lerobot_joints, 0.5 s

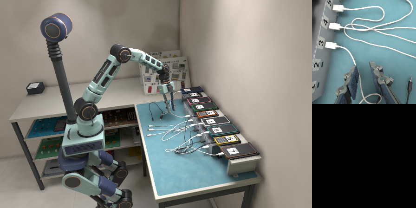R joints -20 38 6 87 -28 59 110, 568 144 91, 12 -31 -94, -93 -36 0, 28. Torso joints 292. Base. Camera 191 -1113 871, 18 85 -49, 97 -23 -4
{"j1.pos": -20.3, "j2.pos": 38.1, "j3.pos": 6.4, "j4.pos": 87.3, "j5.pos": -27.7, "j6.pos": 59.3, "j7.pos": 109.7, "grip.pos": 20, "t1.pos": 291.6, "forward.pos": 0.0, "left.pos": 0.0, "turn_left.pos": 0.0}

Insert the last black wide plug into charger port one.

{"j1.pos": -25.0, "j2.pos": 43.3, "j3.pos": 2.6, "j4.pos": 79.7, "j5.pos": -16.8, "j6.pos": 71.6, "j7.pos": 141.3, "grip.pos": 20, "t1.pos": 291.7, "forward.pos": 0.0, "left.pos": 0.0, "turn_left.pos": 0.0}
